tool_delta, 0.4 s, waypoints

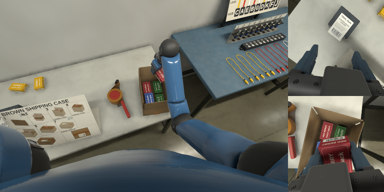R 80 577 491, -9 93 34, 83 -12 54, 62. L -795 606 189, -30 91 27, 67 0 75, 81. Base. Head 0 61. Camera 1654, 0 88 48, 100 0 0

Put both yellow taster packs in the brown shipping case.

R500501500500500500484 L500501500 B512595393 E501500
